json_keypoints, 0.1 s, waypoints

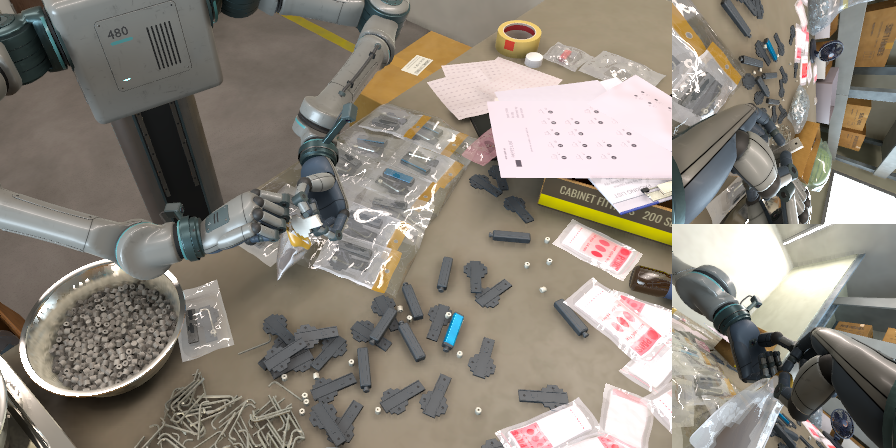R 561 71 903, 25 79 -57, 16 54 82, 0, tips 17 40 104, 20 51 102, 7 32 70, -8 29 64, -17 31 56. L 595 82 931, 56 -78 28, -66 -21 72, 0, tips 18 -35 105, 19 -60 105, 7 -32 70, -8 -28 64, -17 -30 57. Camera 1129 -127 1562, -60 29 -74, 48 88 -5
{"right": {"points": [531.1, -22.9, 971.4, 559.2, 65.9, 895.0, 562.5, 76.8, 911.5], "thumb": [16.9, 39.9, 103.8], "index": [20.1, 50.7, 101.5], "middle": [6.8, 32.2, 70.2], "ring": [-8.0, 28.9, 63.9], "little": [-17.0, 30.8, 56.4]}, "left": {"points": [527.0, 175.2, 896.8, 588.0, 79.9, 937.9, 601.1, 84.2, 923.5], "thumb": [17.9, -34.5, 104.6], "index": [18.6, -59.7, 104.6], "middle": [6.9, -32.4, 70.3], "ring": [-7.6, -28.5, 63.7], "little": [-17.2, -30.5, 56.5]}}

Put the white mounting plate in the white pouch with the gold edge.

{"right": {"points": [532.0, -22.8, 971.5, 559.7, 65.9, 894.8, 563.0, 77.2, 911.9], "thumb": [19.5, 51.6, 95.8], "index": [23.0, 40.7, 94.0], "middle": [6.7, 32.0, 70.0], "ring": [-7.7, 29.2, 63.3], "little": [-16.7, 31.0, 57.4]}, "left": {"points": [526.4, 174.9, 897.6, 588.1, 79.9, 938.5, 601.6, 84.6, 923.8], "thumb": [17.6, -38.6, 101.4], "index": [19.6, -53.6, 101.4], "middle": [6.9, -32.5, 70.5], "ring": [-8.2, -28.8, 63.6], "little": [-16.4, -30.6, 56.7]}}
